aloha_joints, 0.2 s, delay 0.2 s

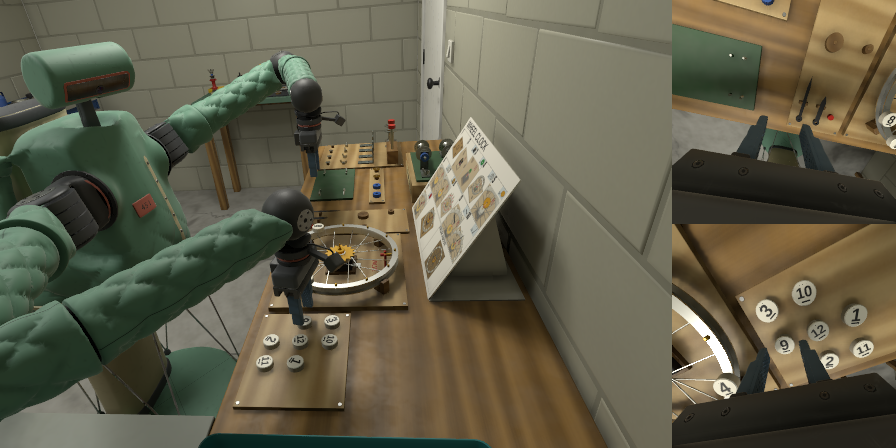R joints 103 69 -98 125 -84 91 -113, 611 -341 37, 0 0 -100, -19 -98 0, 42. L joints 116 51 -101 128 108 -88 77, 572 165 129, 0 0 -100, 2 -100 0, 45. Torso joints 511. Base. Camera 780 -947 559, -13 87 -48, 99 10 -8
[2.030, 0.890, -1.760, 2.242, 1.893, -1.531, 1.338, 0.41, 1.798, 1.202, -1.709, 2.188, -1.468, 1.580, -1.971, 0.38, 0.511, 0.000, 0.000, 0.000]

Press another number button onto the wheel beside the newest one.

[2.030, 0.890, -1.760, 2.242, 1.893, -1.531, 1.338, 0.41, 1.777, 1.204, -1.714, 2.191, -1.488, 1.564, -2.023, 0.38, 0.511, 0.000, 0.000, 0.000]
